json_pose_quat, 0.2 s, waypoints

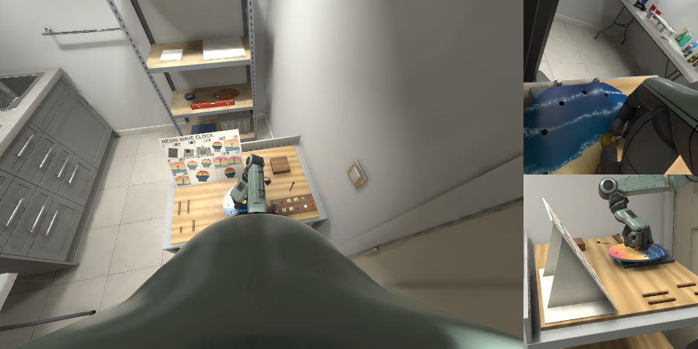R 491 81 56, 0 0 -100, -71 71 -1, 8, tips 22 35 128, 24 72 130, 8 52 89, -13 48 80. Base. Camera 99 -2 968, 53 -2 -85, -4 -100 0
{"arm": {"position": [0.491, 0.081, 0.056], "rotation": [0.001, -0.382, 0.924, -0.003], "gripper": 0.008, "thumb": [0.022, 0.035, 0.128], "index": [0.024, 0.072, 0.130], "middle": [0.008, 0.052, 0.089], "ring": [-0.013, 0.048, 0.080]}, "base": [0.000, 0.000, 0.000]}

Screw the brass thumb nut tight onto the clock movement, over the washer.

{"arm": {"position": [0.492, 0.081, 0.056], "gripper": 0.000, "thumb": [0.024, 0.049, 0.123], "index": [0.027, 0.060, 0.124], "middle": [0.008, 0.052, 0.086], "ring": [-0.013, 0.049, 0.076]}}
